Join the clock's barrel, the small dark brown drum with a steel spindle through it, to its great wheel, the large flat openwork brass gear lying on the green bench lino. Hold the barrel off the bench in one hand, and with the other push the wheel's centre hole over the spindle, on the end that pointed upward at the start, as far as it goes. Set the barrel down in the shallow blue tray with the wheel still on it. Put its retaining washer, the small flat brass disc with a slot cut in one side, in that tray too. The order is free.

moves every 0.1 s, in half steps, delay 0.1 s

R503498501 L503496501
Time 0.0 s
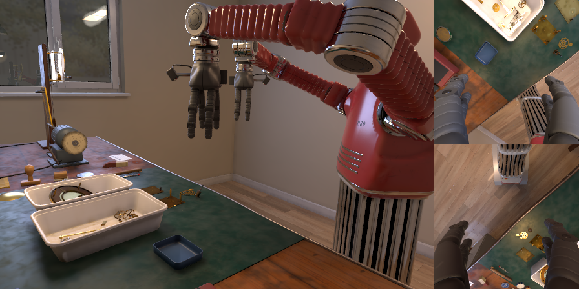C511 R523523516500600500488500401126t518426647i518574647m482574647r482426647e565476586 L492523425500600500512500599126t518574647i518426647m482426647r482574647e557477376

hold
hold
R502496499 L502498499
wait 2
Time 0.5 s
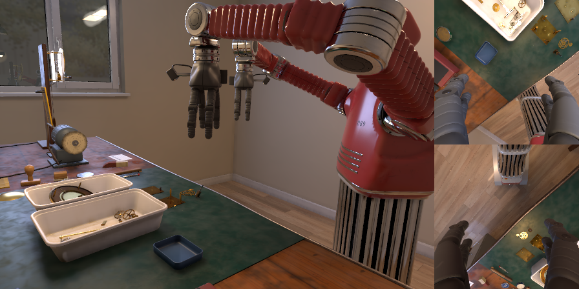C511 R523523516500600500488500401126t518426647i518574647m482574647r482426647e564476586 L492523425500600500512500599126t518574647i518426647m482426647r482574647e557477376

hold
hold
hold
R501498502499500503500 L502498503
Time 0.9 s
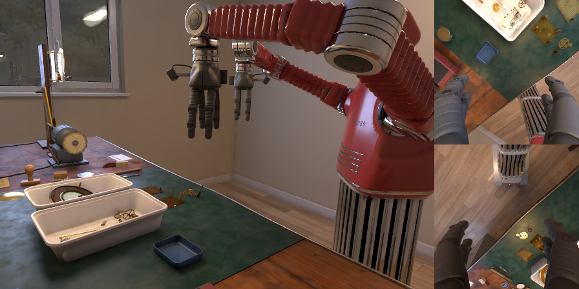C511 R523523516500600500488500401126t518426647i518574647m482574647r482426647e564476586 L492523425500600500512500599126t518574647i518426647m482426647r482574647e557477376

R501500509497496509500t500504500i500496500m500496500r500504500 L499506520500494500500t500496500i500504500m500504500r500496500
R500502517493490515500t500507500i500493500m500493500r500507500 L497514541500488500500t500493500i500507500m500507500r500493500
R497508524489486522500t500510500i500491500m500491500r500509500 L495520559500482500500t500490500i500510500m500510500r500490500
R493514525486484529500t500510500i500490500m500490500r500510500 L491526572500476500500t500490500i500510500m500510500r500490500
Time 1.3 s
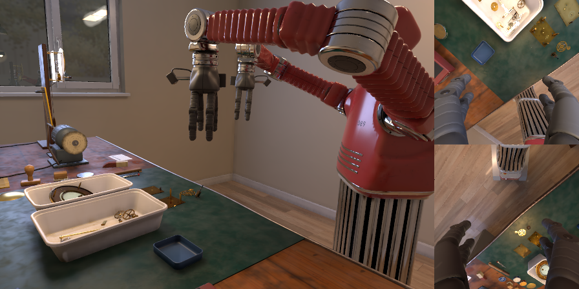C511 R522524519490599495495494400117t518434647i518566647m482566647r482434647e568478593 L491526432500600500504500600117t518566647i518434647m482434647r482566647e554477380

R493518522486484532500t500508500i500490500m500490500r500510500 L490530577500474500500t500492500i500510500m500510500r500490500
R494520516487484531500t500506500i500490500m500490500r500510500 L490528577501474502500t500494500i500510500m500510500r500490500
R495522511487482531500t500505500i500489500m500489500r500511500 L492530576501472502500t500495500i500511500m500511500r500489500e473498553
R494522509487484531500t500506500i500489500m500489500r500511500 L491530574501470502500t500494500i500511500m500511500r500489500
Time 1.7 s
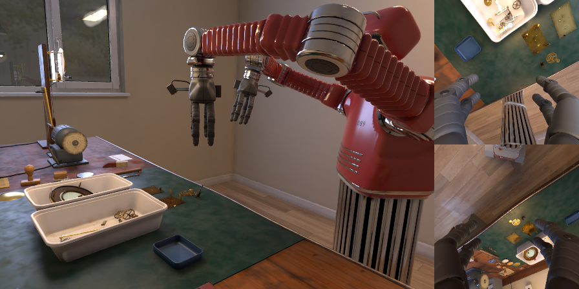C511 R519529522469593483510485402094t518444647i518553647m482553647r482447647e575485605 L489533449500600500484500599094t518557647i518447647m482447647r482553647e547477391

R494524509486484532500t500507500i500489500m500489500r500511500 L492530576500468500500t500493499i500511497m500511497r500489497
R496524508486482532500t500507500i500489500m500489500r500511500 L492532576500468500500t500492500i500511493m500511493r500489493
R496522508486482532500t500508500i500489500m500489500r500511500e542540546 L491530574501470502500t500492500i500511489m500511489r500489489
R495522506486484532500t500508500i500489500m500489500r500511500 L491532574501470502500t500492497i500510487m500510487r500490487
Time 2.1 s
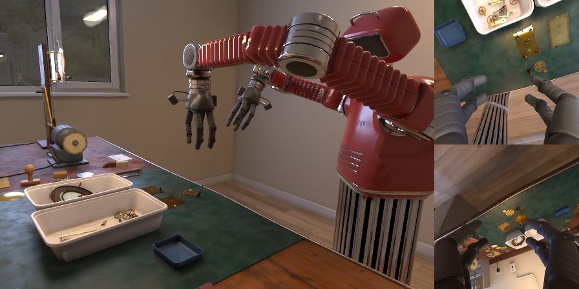C511 R517534524451581469526479406072t518453647i518540647m482540647r482460647e583494615 L486541465501600500461500592069t518547647i518462640m482462640r482538640e542479404

R495524503486484532500t500509500i500489500m500489500r500511500 L491532574501468502500t500491493i500510491m500510491r500490491
R496524505487484531500t500508500i500489500m500489500r500511500 L491534574500468500500t500491489i500510495m500510495r500490495
R495524503487482531500t500509500i500494500m500494500r500506500 L491534574500468500500t500491487i500510498m500510498r500490498
R495524503486482532500t500510499i500494499m500494499r500506499 L492534573500468500500t500491491i500506499m500506499r500494499
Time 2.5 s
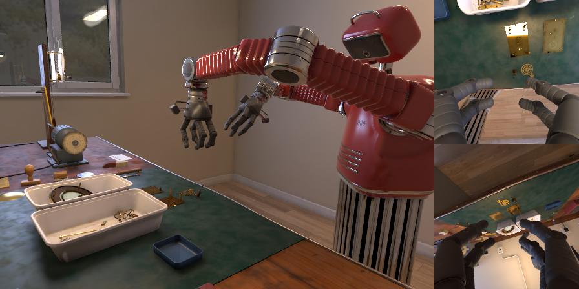C511 R515540524439564454543478412048t518463647i518528647m482528647r482472647e591504623 L484548481501600500440501580044t518534635i518475631m482475631r482525631e537483420

R495524503486482532500t500511500i500495500m500495500r500505500 L492534573501470502500t500492496i500504500m500504500r500496500
R495524503487484531500t500504500i500499500m500499500r500501500 L491536572501470502500t500493499
R492524503487484531500t500506498i500489497m500489497r500511497 L492542569501470502500t500494500
R491526501486482532500t500502500i500499500m500499500r500501500 L492548566501472502500t500495500
